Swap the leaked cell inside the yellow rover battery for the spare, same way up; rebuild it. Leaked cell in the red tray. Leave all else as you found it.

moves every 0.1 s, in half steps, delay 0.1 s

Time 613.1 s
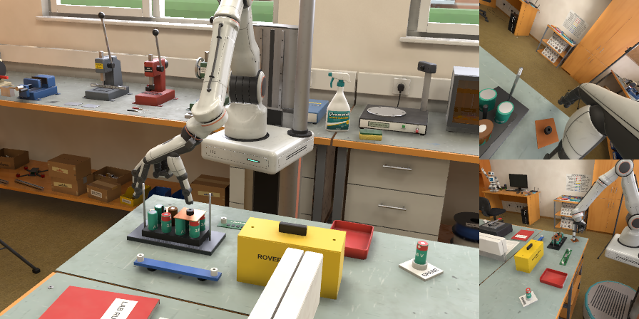C519 R447656615498600502404498528136t522486675i534645678m509648678r486557594l470555584e499513674

R504448486498512499500t499516501i500490500m500488500
R505442484498514499500t499514500m500488500
R505438484499516497500t500514500i500491499m500488500
R507438484501516498500t500515500i500489500m500488500
R507438484501516498500t500516500i500489500m500488500
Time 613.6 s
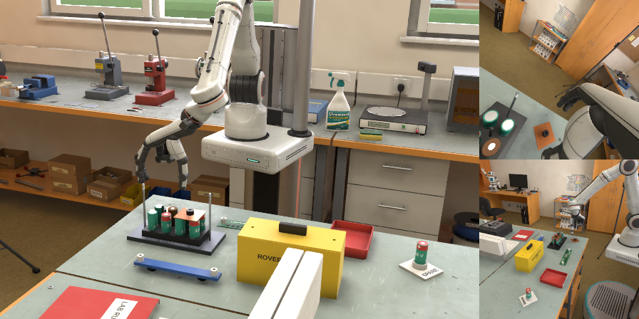C519 R448640610499600500409499541098t521511676i533629678m509630678r486557594l470555584e501511679

R506440482499516497500t500513500i500488500m500488500
R506446478498520499500t500510500i500489500m500488500
R510454471500526500500t500508500i500489500m500488500
R514468462501534498500t500507500i500488500m500488500
R516480454501542498500t500508500i500488500m500488500
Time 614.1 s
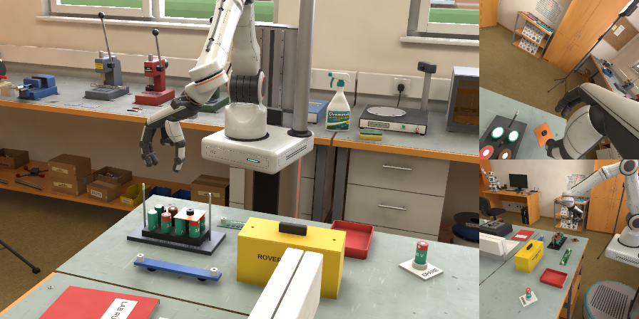C519 R451627603500600500421500561062t521527676i533611678m509611678r486557594l470555584e501512675

R517490445501548498500t500508500i500488500m500488500
R519496441500552500500t500508500i500488500m500488500
R521500441498552499500t500509500i500487500m500488500
R520500442498550499500t500509500i500489500m500490500
R515500451499544497500t500502500i500494500m500495500
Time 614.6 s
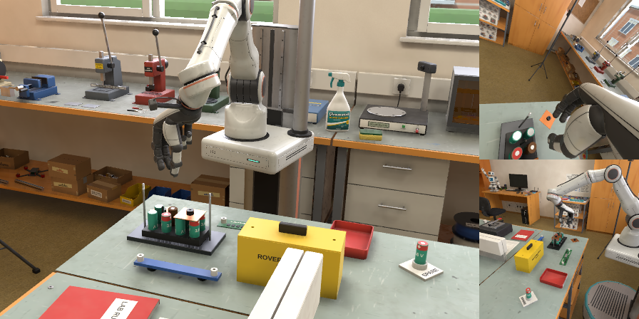C519 R457625587499600500458500591030t521540677i533591678m509592678r486557594l470555584e497526654

R514504462499536497500t500503500i500497500m500497500
R508508479498522499500t500501500i500498500
R501510491498510499500t500505499i500497499m500497499r500500498l500501498
R498508499498504499500t500500499i500500499m500499500r499500500l500501500
R499506502t500501500i500501500l500500501
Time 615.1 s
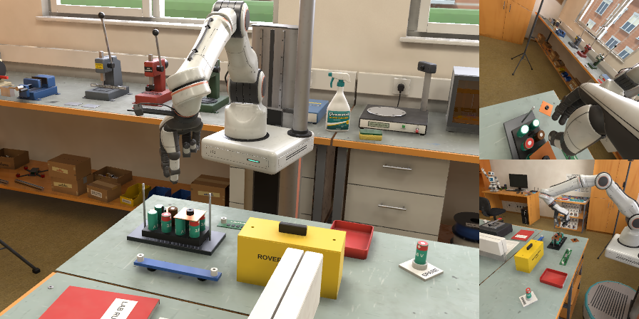C519 R459627580500600500476500597022t522544676i533587677m509588677r486557593l470556583e494534646

Rr500500501
R499500502m500501500
hold
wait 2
R499514502
R497534501
